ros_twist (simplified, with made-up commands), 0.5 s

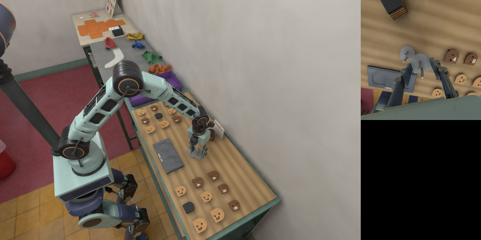R 535 -108 106, 1 0 -100, 45 -89 0, 58. Base. Camera 216 -611 995, 28 62 -73, 90 -44 -3

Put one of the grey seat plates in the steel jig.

twist: {linear: {x: -0.175, y: 0.070, z: -0.034}, angular: {x: -0.01, y: 0.00, z: -0.62}}
gripper: {position: 0.047}
cmd_vel: {linear: {x: 0.000, y: 0.000}, angular: {z: 0.000}}
